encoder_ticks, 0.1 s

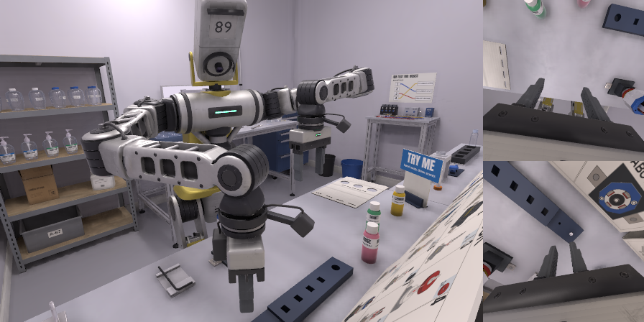R joints 83 28 -83 63 -97 91 -29, 568 -199 77, -1 0 -100, 90 -44 -1, 24. L joints 107 39 -99 117 -77 86 -96, 368 117 161, 0 0 -100, 12 -99 0, 72. Torso joints 423. Base. Camera 860 -354 394, -84 45 -28, 48 87 -4
2990,2366,1109,2761,940,3084,1713,24,3269,2486,923,3381,1172,3025,957,72,423,0,0,2048

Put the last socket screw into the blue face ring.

2975,2335,1107,2682,929,3053,1751,24,3269,2486,923,3381,1172,3025,958,72,423,0,0,2048
